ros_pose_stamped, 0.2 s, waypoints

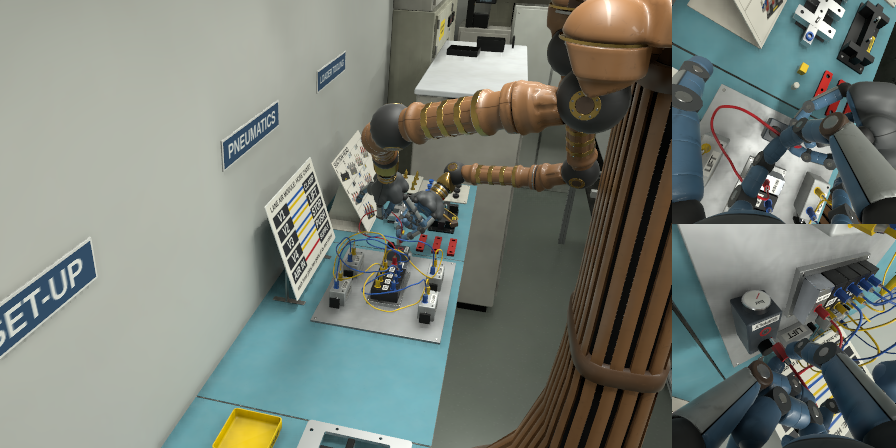R 502 -432 109, 51 58 -64, 47 43 77, 0, tips 0 32 134, 16 1 181, 0 -25 85, -11 -1 178. L 550 -428 192, 0 -50 -87, -27 -83 48, 0, tips 0 7 165, 116 0 177, 1 -7 164, -123 0 175. Base. Camera 252 1447 1071, 22 -87 -44, -97 -26 2
right_pose: {position: {x: 0.5019, y: -0.4317, z: 0.1095}, orientation: {x: 0.347, y: 0.835, z: 0.404, w: 0.139}}
right_gripper: {position: 0.0000}
right_thumb: {thumb_x: 0.0000, thumb_y: 0.0321, thumb_z: 0.1344}
right_index: {index_x: 0.0158, index_y: 0.0005, index_z: 0.1807}
right_middle: {middle_x: 0.0000, middle_y: -0.0248, middle_z: 0.0854}
right_ring: {ring_x: -0.0110, ring_y: -0.0012, ring_z: 0.1780}
left_pose: {position: {x: 0.5500, y: -0.4280, z: 0.1925}, orientation: {x: 0.957, y: -0.134, z: 0.034, w: 0.256}}
left_gripper: {position: 0.0000}
left_thumb: {thumb_x: 0.0000, thumb_y: 0.0069, thumb_z: 0.1645}
left_index: {index_x: 0.1156, index_y: 0.0000, index_z: 0.1772}
left_middle: {middle_x: 0.0007, middle_y: -0.0072, middle_z: 0.1640}
left_ring: {ring_x: -0.1230, ring_y: 0.0004, ring_z: 0.1747}
base: {forward: 0.0000, left: 0.0000, turn_left: 0.000}

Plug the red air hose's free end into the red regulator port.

right_pose: {position: {x: 0.5012, y: -0.4324, z: 0.1046}, orientation: {x: 0.345, y: 0.835, z: 0.405, w: 0.142}}
right_thumb: {thumb_x: 0.0000, thumb_y: 0.0412, thumb_z: 0.1091}
right_index: {index_x: -0.0025, index_y: 0.0002, index_z: 0.1708}
right_middle: {middle_x: 0.0000, middle_y: -0.0230, middle_z: 0.1013}
right_ring: {ring_x: 0.0049, ring_y: 0.0002, ring_z: 0.1680}
left_pose: {position: {x: 0.5500, y: -0.4279, z: 0.1879}, orientation: {x: 0.957, y: -0.134, z: 0.034, w: 0.256}}
left_gripper: {position: 0.0002}
left_thumb: {thumb_x: 0.0000, thumb_y: -0.0157, thumb_z: 0.1421}
left_index: {index_x: 0.1153, index_y: 0.0000, index_z: 0.1774}
left_middle: {middle_x: -0.0003, middle_y: 0.0244, middle_z: 0.1310}
left_ring: {ring_x: -0.1292, ring_y: 0.0004, ring_z: 0.1705}
base: {forward: -0.0001, left: 0.0000, turn_left: 0.000}
